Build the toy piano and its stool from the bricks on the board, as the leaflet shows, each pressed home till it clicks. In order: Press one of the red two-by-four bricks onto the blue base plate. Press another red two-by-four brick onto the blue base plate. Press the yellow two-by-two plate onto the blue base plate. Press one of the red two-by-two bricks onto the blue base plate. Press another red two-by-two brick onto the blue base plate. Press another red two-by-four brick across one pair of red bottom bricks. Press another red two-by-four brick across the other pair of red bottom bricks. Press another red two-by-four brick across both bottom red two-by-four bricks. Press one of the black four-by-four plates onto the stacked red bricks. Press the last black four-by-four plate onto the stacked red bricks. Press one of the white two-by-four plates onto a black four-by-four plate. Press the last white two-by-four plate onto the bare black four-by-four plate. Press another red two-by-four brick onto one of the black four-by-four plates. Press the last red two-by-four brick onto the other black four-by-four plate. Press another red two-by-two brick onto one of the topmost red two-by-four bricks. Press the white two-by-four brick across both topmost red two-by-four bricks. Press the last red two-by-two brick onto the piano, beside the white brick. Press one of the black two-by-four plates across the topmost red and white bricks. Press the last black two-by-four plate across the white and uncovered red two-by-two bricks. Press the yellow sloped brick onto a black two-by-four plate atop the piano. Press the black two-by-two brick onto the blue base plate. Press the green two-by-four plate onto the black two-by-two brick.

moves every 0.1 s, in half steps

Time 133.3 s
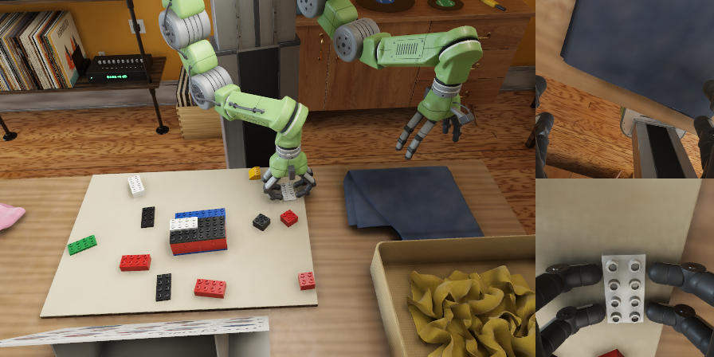C545 R509703443501600500599499515033t518476630i518525630m482524630r482476630e458655499 L598669454500600500409500458126t518574647i518426647m482426647r482574647e557630515

Rt500501500i500495500m500495500r500505500
Rt500502500i500495500
Rt500503500i500501500m500501500r500499500
Rt500499500i500499500m500499500r500501500
Rt500502498i500494497m500494497r500506497
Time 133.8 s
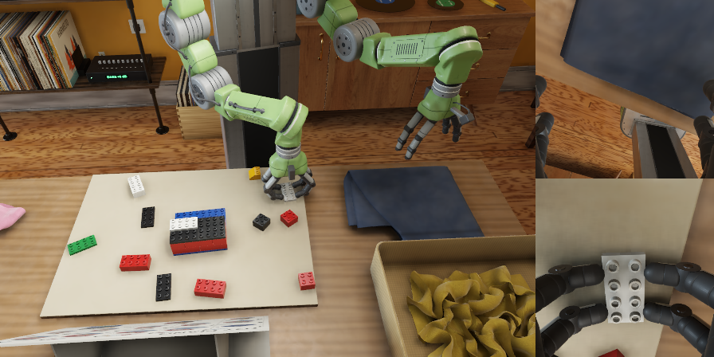C545 R509703443501600500599499515029t518477630i518522630m482522630r482478630e458655499 L598669454500600500409500458126t518574647i518426647m482426647r482574647e557630515

Rt500505497i500489495m500488495r500511495
Rt500507497i500487494m500486494r500514494
Rm500488495r500513495
Ri500489496
hold
R496498502
R496494502
R496486500
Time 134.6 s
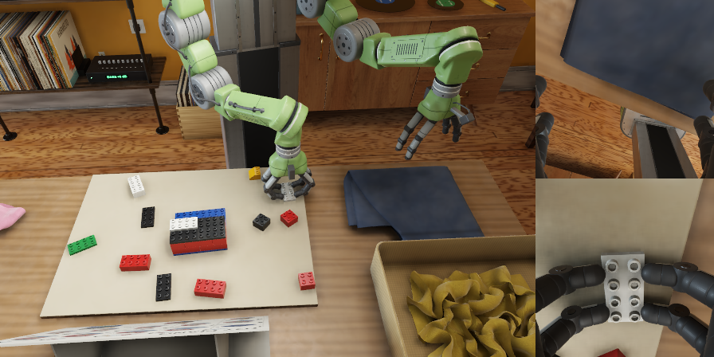C545 R509702443500600500599500515026t518478630i518520630m482521630r482479630e458655499 L598669454500600500409500458126t518574647i518426647m482426647r482574647e557630515

R496474496500498500500
R483464488500488500500
R463460475500474500500
R444460461500456500500
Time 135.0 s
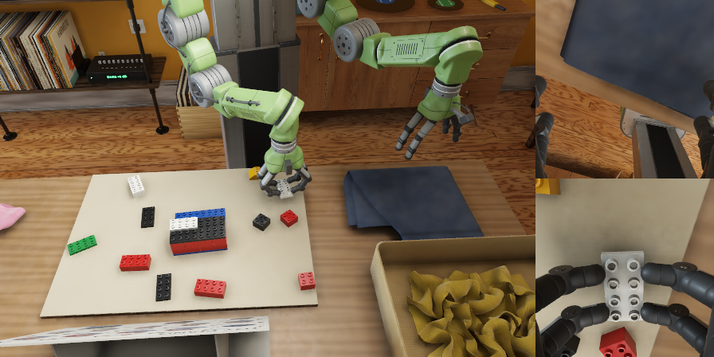C545 R505695440501600500597499524026t518478630i518520630m482520630r482479630e458652498 L598669454500600500409500458126t518574647i518426647m482426647r482574647e557630515

R429462449500438502500i500490495m500490495r500512494
R422466445498426502500
R424470447498422500500t500505497m500490496
R427472449500422502500i500491496
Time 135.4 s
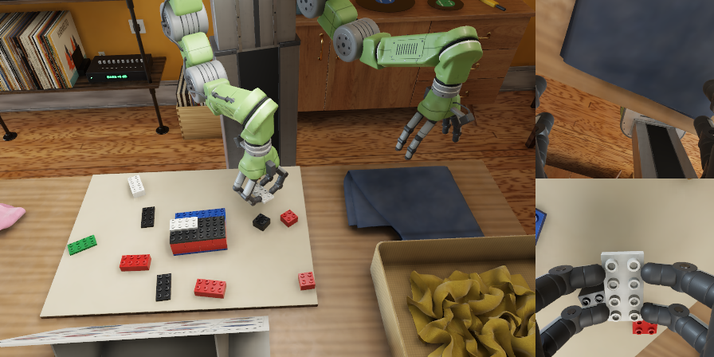C545 R490688429501600500573499568026t518478630i518520630m482520630r482479630e456647496 L598669454500600500409500458126t518574647i518426647m482426647r482574647e557630515

R429472449500422502500
R427476449498422502500
R424480447498420500500
R427488449498428500500
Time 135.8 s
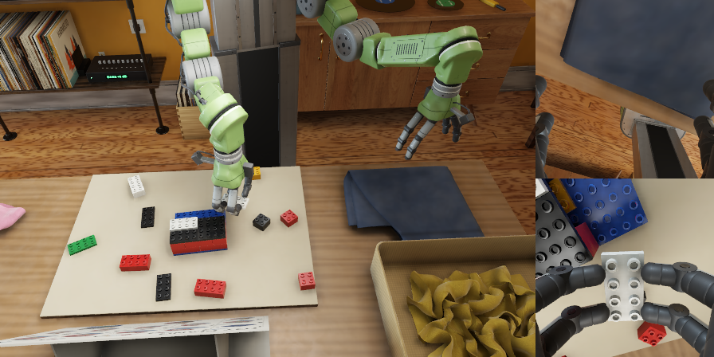C545 R474683418501600501524499597026t518478630i518520630m482521630r482479630e455640490 L598669454500600500409500458126t518574647i518426647m482426647r482574647e557630515

R433500452498442502500
R448508463498458502500
R466508477498474502500
R481504490498486500500
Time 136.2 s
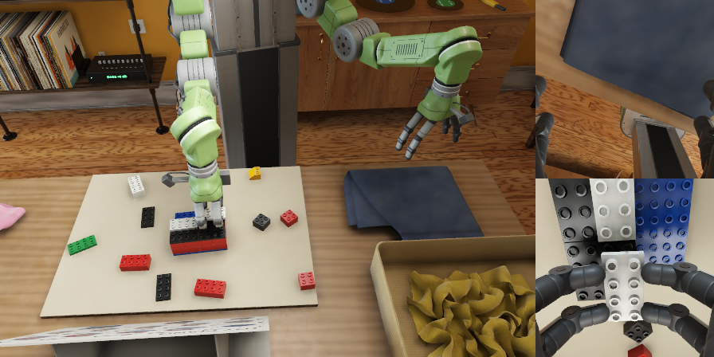C545 R463684410500600501491499600026t518478630i518520630m482521630r482479630e453638484 L597669454500600500409500458126t518574647i518426647m482426647r482574647e557630515

R492500497
hold
hold
hold
hold
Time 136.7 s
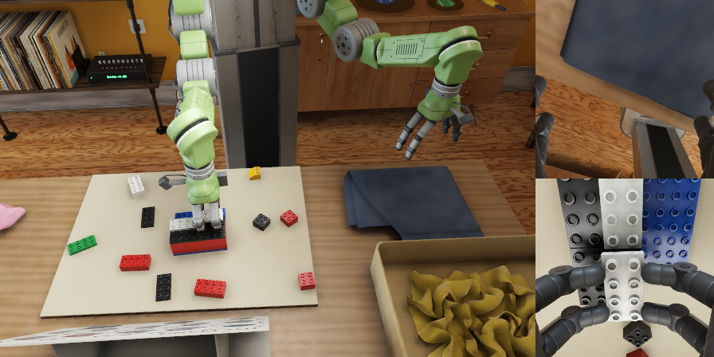C545 R462684409500600500489500599026t518478630i518520630m482521630r482479630e453638484 L597669454500600500409500458126t518574647i518426647m482426647r482574647e557630515

hold
R502498502
hold
hold
hold
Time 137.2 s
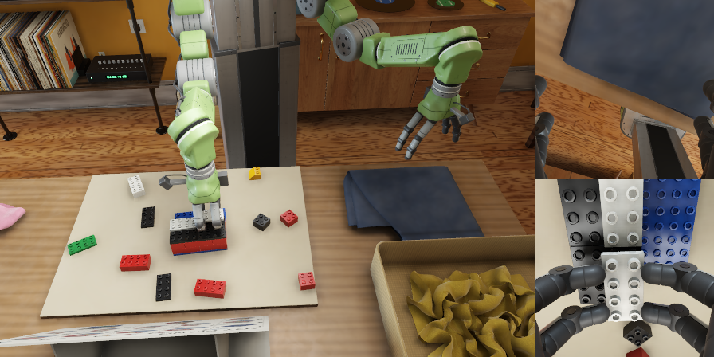C545 R462684409500600500489500599026t518478630i518520630m482521630r482479630e453638484 L597669454500600500409500458126t518574647i518426647m482426647r482574647e557630515

R502508502
R504516502500502502500
R502516502
R498512502
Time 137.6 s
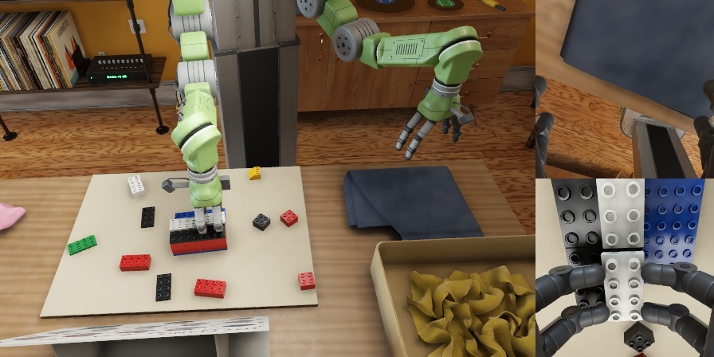C545 R463687409499600501490499599026t518478630i518520630m482521630r482479630e453639484 L597669454500600500409500458126t518574647i518426647m482426647r482574647e557630515

R496506502
R496502502
R496504502
R498506502
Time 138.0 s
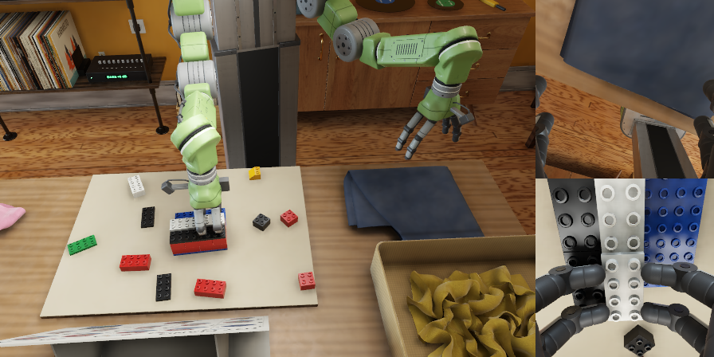C545 R463688409500600500490500599026t518478630i518520630m482521630r482479630e453639484 L597669454500600500409500458126t518574647i518426647m482426647r482574647e557630515

R498512502
R498520502
R498526504t500505498i500489495m500489495
R498530504
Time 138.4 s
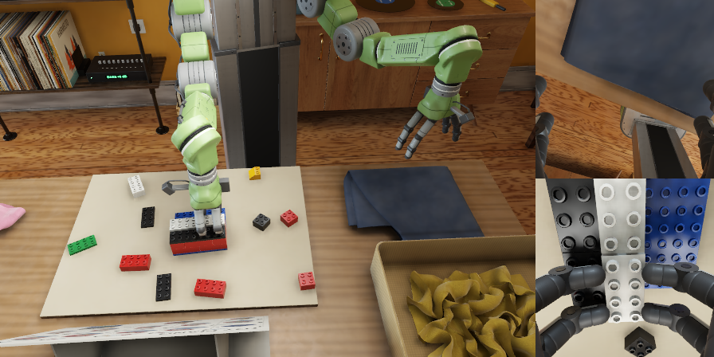C545 R463689409500600499490501599026t518479629i518521629m482521629r482479629e453640484 L598669455500600500409500458126t518574647i518426647m482426647r482574647e557630515

R498530504502500500500t500506498i500488495m500488495
Rr500512496
hold
hold
R498516504t500503499i500494498m500493498r500506498
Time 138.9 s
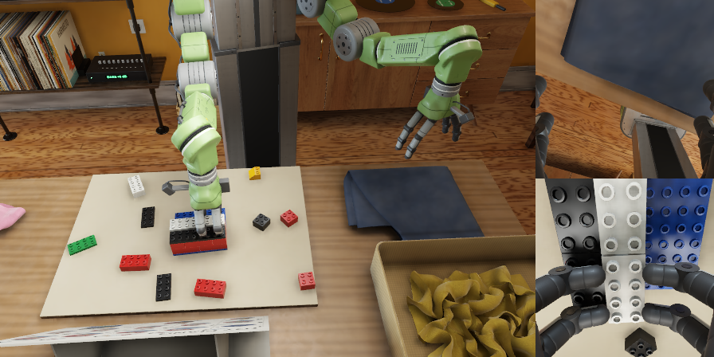C545 R463689409500600499490501599026t518479628i518521629m482521629r482479628e453641484 L598669455500600500409500458126t518574647i518426647m482426647r482574647e557630515

R498506502t500499500i500499500m500499500r500501500
R498504502i500501500m500501500r500499500
Rt500498500i500502500m500502500r500498500
R498502502t500497500i500502500m500502500r500497500
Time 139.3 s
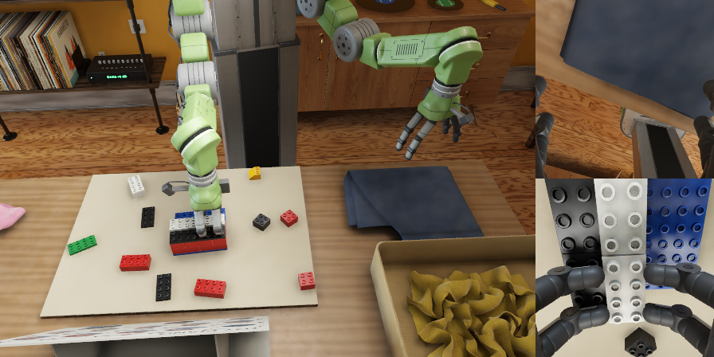C545 R463689409500600500490500599029t518478628i518522629m482522629r482479628e453640484 L598669454500600500409500458126t518574647i518426647m482426647r482574647e557630515

R498500502t500496501i500503500m500503500r500496501
R498496502t500493503i500506501m500506501r500493502
R498490502t500493503m500505501r500492503
R499482508t500494503i500504501
